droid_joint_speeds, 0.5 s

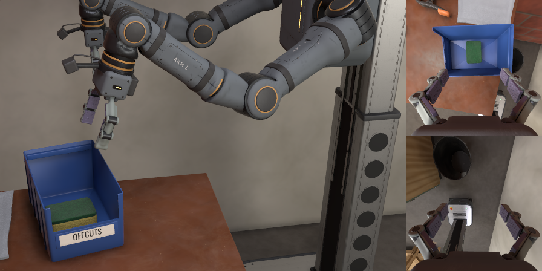R joints 55 0 60 0 -115 0, 641 -216 81, 0 0 -100, 0 -100 0, 106. L joints 58 21 70 14 -107 1, 673 391 195, 36 7 -93, 19 -98 0, 106. Torso joints 727. Camera 690 1507 767, -19 -87 -46, -98 20 2

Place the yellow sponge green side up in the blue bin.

done
